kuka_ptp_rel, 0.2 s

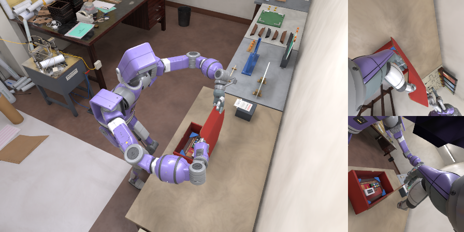R joints 113 37 -68 48 140 -97 -104, 580 -162 286, 17 52 -83, -49 78 39, 61, tips 15 9 125, 24 85 126, 6 85 125, -10 40 66. L joints 104 56 -66 95 118 -66 124, 548 111 284, 10 -99 -6, -17 -8 98, 56, tips 20 -11 125, 21 -83 125, 7 -82 125, -10 -40 60. Torso joints 439. Base. Camera 706 -748 1269, -28 57 -77, 89 45 1

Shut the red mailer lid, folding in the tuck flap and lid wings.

R: GRIP(61.4)
L: PTP_REL {A1 -1.82, A2 1.77, A3 0.52, A4 3.12, A5 -2.18, A6 3.82, A7 -2.59}
L: SET_thumb({thumb_x -0.4, thumb_y 1.4, thumb_z 0.1})
L: SET_index({index_x -0.3, index_y -1.4, index_z 0.0})
L: SET_middle({middle_x 0.0, middle_y -1.2, middle_z 0.3})
